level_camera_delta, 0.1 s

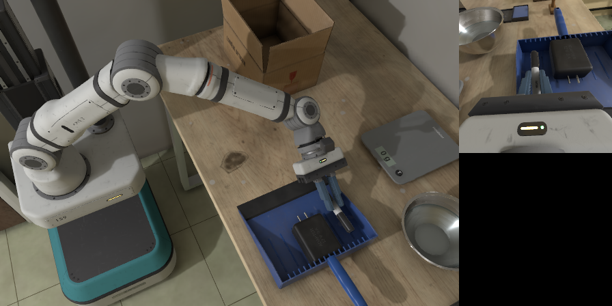R 247 827 389, 36 54 -76, -90 0 -43, 16. Camera 868, 0 84 54, 100 0 0

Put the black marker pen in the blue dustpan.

R505510489500500500485
